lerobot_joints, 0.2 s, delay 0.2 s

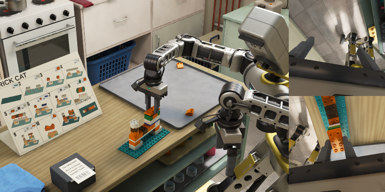R joints 97 31 -85 91 -84 98 14, 473 -124 134, 0 0 -100, 72 -69 0, 30. L joints 5 121 19 106 127 -102 24, 319 377 283, 0 0 -100, 0 -100 0, 110. Torso joints 310. Base. Camera 631 1316 1081, -7 -85 -52, -100 9 0
{"right_j1.pos": 97.1, "right_j2.pos": 31.4, "right_j3.pos": -85.1, "right_j4.pos": 90.6, "right_j5.pos": -84.0, "right_j6.pos": 98.3, "right_j7.pos": 13.9, "right_grip.pos": 28, "left_j1.pos": 4.8, "left_j2.pos": 120.7, "left_j3.pos": 18.7, "left_j4.pos": 105.9, "left_j5.pos": 126.8, "left_j6.pos": -101.6, "left_j7.pos": 23.6, "left_grip.pos": 100, "t1.pos": 309.8, "forward.pos": 0.0, "left.pos": 0.0, "turn_left.pos": 0.0}

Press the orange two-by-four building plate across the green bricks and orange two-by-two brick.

{"right_j1.pos": 96.6, "right_j2.pos": 31.5, "right_j3.pos": -85.3, "right_j4.pos": 90.7, "right_j5.pos": -84.4, "right_j6.pos": 97.9, "right_j7.pos": 13.9, "right_grip.pos": 0, "left_j1.pos": 4.7, "left_j2.pos": 120.8, "left_j3.pos": 18.7, "left_j4.pos": 105.8, "left_j5.pos": 126.8, "left_j6.pos": -101.5, "left_j7.pos": 23.6, "left_grip.pos": 100, "t1.pos": 309.7, "forward.pos": 0.1, "left.pos": 0.1, "turn_left.pos": 0.0}
